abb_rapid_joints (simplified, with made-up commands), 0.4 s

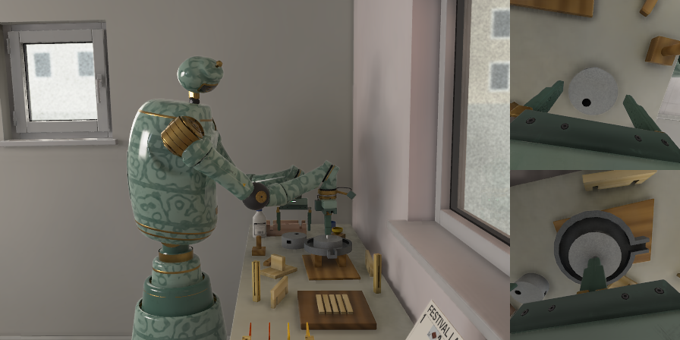R joints 51 -14 -24 63 56 -135 76, 552 -24 124, 1 -1 -100, 5 -100 1, 0. L joints 31 32 -31 103 89 -121 -18, 443 212 78, -2 -18 -98, -100 9 0, 110. Torso joints 283. Base. Camera 344 -1809 597, -3 99 -14, 100 2 -2
T_ROB_R: MoveAbsJ [51.5,-13.8,-24.1,62.8,55.9,-134.5,75.9], v10, fine, tool0;
T_ROB_R: g_MoveTo 0.0;
T_ROB_L: MoveAbsJ [30.5,32.2,-31.4,103.0,89.1,-120.8,-17.8], v10, fine, tool0;
T_ROB_L: g_MoveTo 110.0;
Set_torso [283.4];
Set_base [0.0,0.0,0.0];

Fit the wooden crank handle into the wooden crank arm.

T_ROB_R: MoveAbsJ [50.3,-12.2,-29.7,72.4,71.7,-148.7,92.7], v100, fine, tool0;
T_ROB_L: MoveAbsJ [30.6,32.2,-31.4,102.9,89.1,-120.8,-17.9], v10, fine, tool0;
Set_base [0.4,0.1,0.0];
